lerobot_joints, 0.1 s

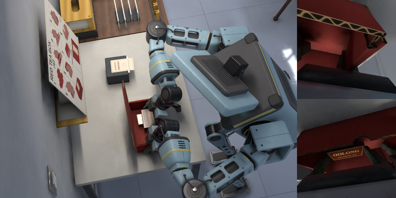R joints 132 25 -100 123 -119 85 -79, 493 -60 848, 53 0 -85, -1 100 0, 106. L joints 122 29 -94 117 57 -86 91, 529 83 825, 50 0 -87, 0 100 0, 9. Torso joints 303. Base. Camera 566 789 2468, -5 -51 -86, -98 17 -5
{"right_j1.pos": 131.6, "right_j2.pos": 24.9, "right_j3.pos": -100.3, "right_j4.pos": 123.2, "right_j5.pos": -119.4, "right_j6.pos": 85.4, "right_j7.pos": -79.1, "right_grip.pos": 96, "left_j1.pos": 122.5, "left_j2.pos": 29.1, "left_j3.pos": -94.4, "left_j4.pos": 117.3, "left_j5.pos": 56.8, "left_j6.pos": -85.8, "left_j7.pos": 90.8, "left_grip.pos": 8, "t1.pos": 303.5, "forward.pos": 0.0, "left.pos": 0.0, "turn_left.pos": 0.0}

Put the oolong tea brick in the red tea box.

{"right_j1.pos": 132.4, "right_j2.pos": 25.0, "right_j3.pos": -99.5, "right_j4.pos": 123.3, "right_j5.pos": -118.2, "right_j6.pos": 85.9, "right_j7.pos": -79.5, "right_grip.pos": 100, "left_j1.pos": 122.5, "left_j2.pos": 29.1, "left_j3.pos": -94.5, "left_j4.pos": 117.5, "left_j5.pos": 56.4, "left_j6.pos": -85.9, "left_j7.pos": 91.0, "left_grip.pos": 6, "t1.pos": 303.5, "forward.pos": 0.1, "left.pos": 0.0, "turn_left.pos": 0.0}
